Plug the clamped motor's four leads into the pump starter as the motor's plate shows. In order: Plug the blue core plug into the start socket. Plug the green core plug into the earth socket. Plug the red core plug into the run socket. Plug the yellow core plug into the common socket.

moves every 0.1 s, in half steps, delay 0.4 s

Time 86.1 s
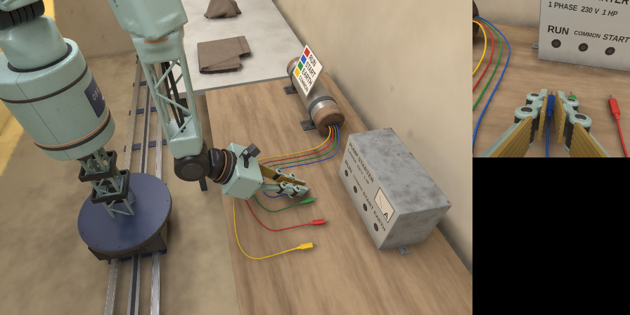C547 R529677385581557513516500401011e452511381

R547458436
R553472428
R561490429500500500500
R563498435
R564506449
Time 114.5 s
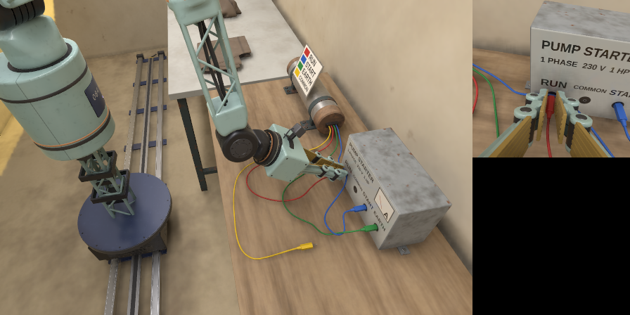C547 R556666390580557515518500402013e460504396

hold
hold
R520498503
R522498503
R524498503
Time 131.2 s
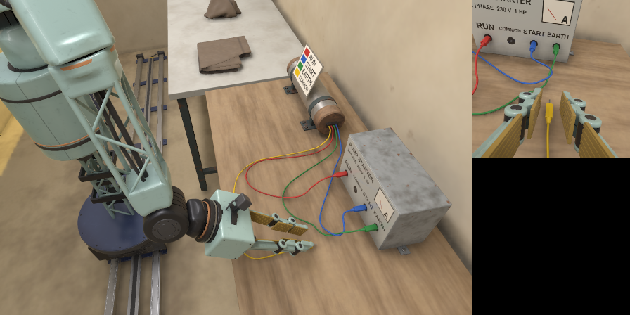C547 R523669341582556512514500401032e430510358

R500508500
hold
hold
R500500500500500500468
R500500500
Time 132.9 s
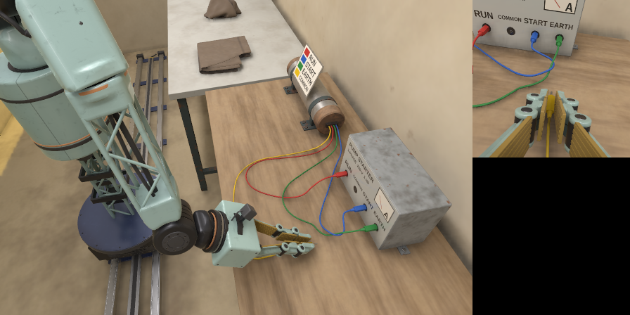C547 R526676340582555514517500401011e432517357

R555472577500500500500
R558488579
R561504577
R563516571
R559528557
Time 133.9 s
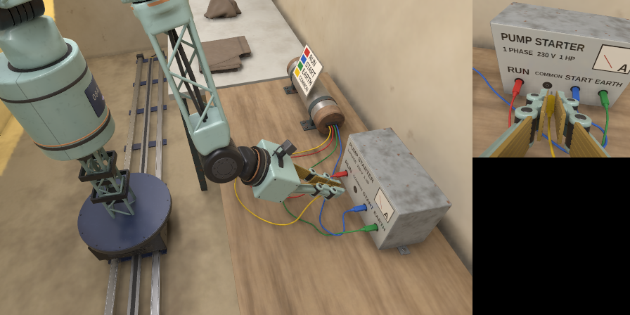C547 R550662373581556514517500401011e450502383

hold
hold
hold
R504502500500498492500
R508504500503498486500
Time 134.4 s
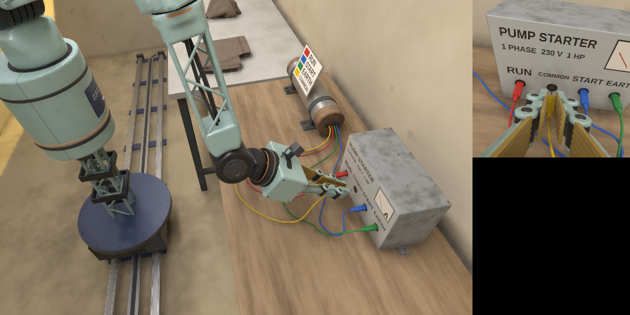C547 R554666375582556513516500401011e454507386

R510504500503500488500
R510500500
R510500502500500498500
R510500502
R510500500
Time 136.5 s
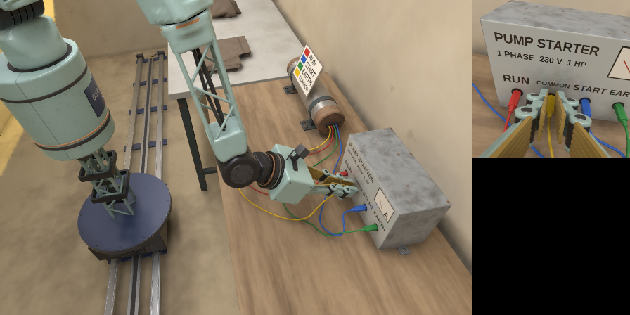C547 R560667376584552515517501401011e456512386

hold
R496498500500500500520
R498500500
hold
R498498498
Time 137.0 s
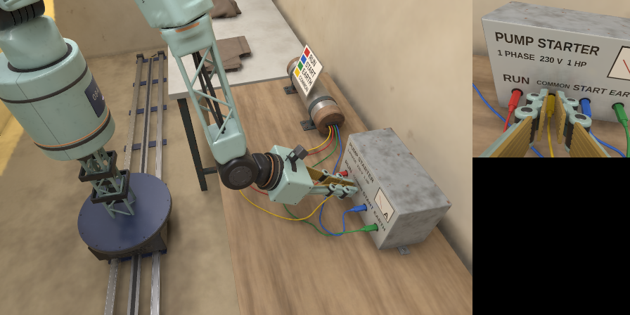C547 R560667376585550515517500401011e456513385

R494490498
R484480495500500502500
R466466490500500504500
R449454486500500506500
R433444481498500508500
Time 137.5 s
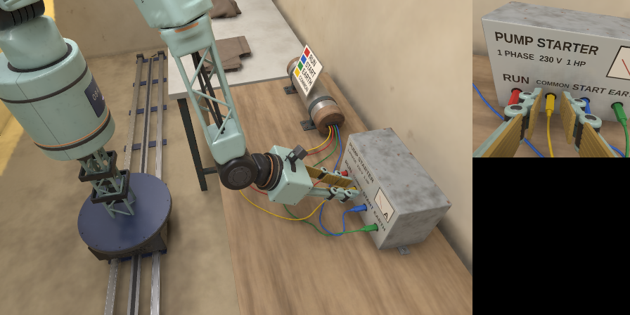C547 R559666375585550515517500401032e456512385

R421442476500498510500
R419446472500498508500
R425452473500498508500
R445466481
R464480488
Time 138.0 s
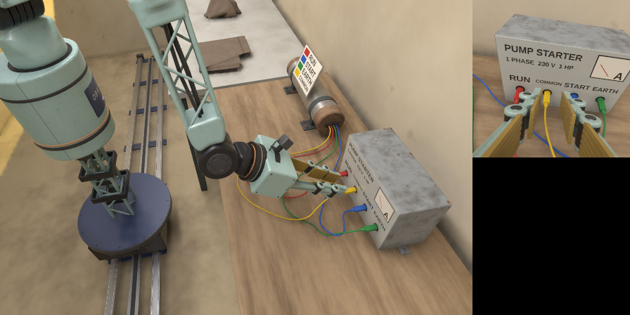C547 R546655372583554513516499401032e449499384

R484494493
hold
hold
hold
hold
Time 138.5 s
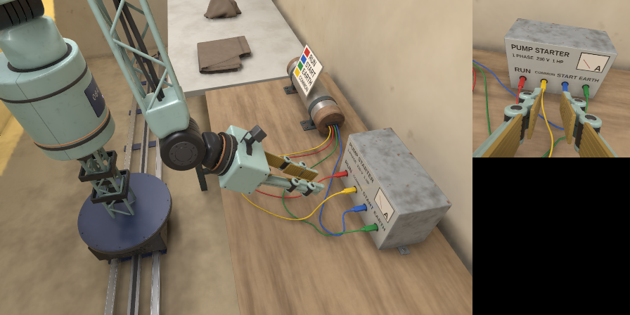C547 R532646366581557513516499401032e437485380

hold
hold
hold
hold
hold
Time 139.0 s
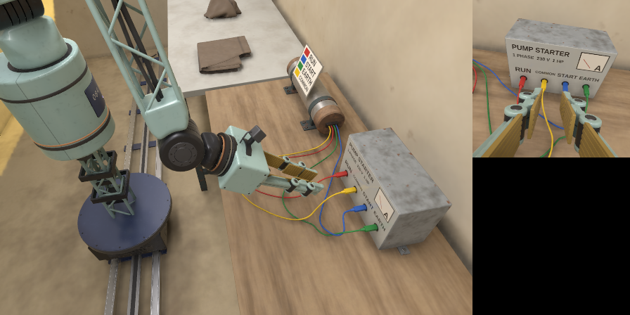C547 R531645366581557513516500401032e436485379

hold
hold
hold
hold
hold
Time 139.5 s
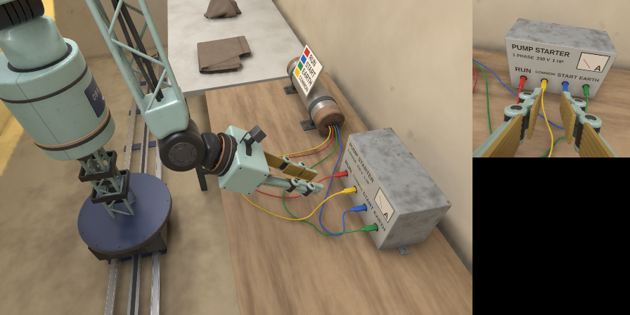C547 R531645366581557513516500401032e436485379

done
